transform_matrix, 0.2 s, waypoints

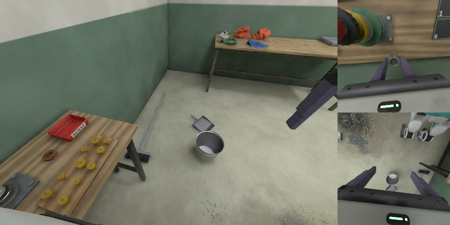R 400 -300 325, 0 0 -100, 0 100 0, 128. L 74 724 140, -1 10 -99, -100 -1 1, 43. Base. Camera 151 17 546, 70 15 -70, 21 -98 0
right matrix: -1.000 0.001 0.001 0.400 0.001 1.000 0.001 -0.300 -0.001 0.001 -1.000 0.325; gripper: 0.128
left matrix: 0.005 -1.000 -0.009 0.074 -0.995 -0.006 0.102 0.724 -0.102 0.008 -0.995 0.140; gripper: 0.043
base: 0.000 0.000 0.000

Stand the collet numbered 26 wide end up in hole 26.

right matrix: -1.000 0.001 0.001 0.399 0.001 1.000 0.002 -0.300 -0.001 0.002 -1.000 0.325
left matrix: 0.013 -1.000 -0.008 0.073 -0.994 -0.014 0.107 0.724 -0.107 0.006 -0.994 0.141; gripper: 0.033
base: -0.010 0.000 0.020
